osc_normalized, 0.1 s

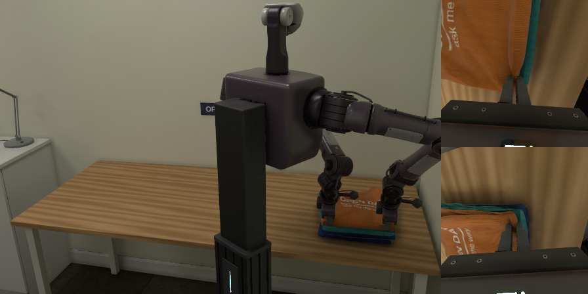R 419 -209 84, 31 21 -93, -76 -52 -38, 7. L 302 -37 84, 32 21 -92, -77 -52 -38, 5. Base. Camera -953 -973 938, 59 74 -33, 77 -63 -5

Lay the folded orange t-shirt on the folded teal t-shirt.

[-0.007, -0.007, -0.006, -0.006, 0.018, 0.000, 0.73, -0.005, -0.005, -0.005, -0.013, 0.006, 0.001, 0.63, 0.000, 0.000, 0.000]
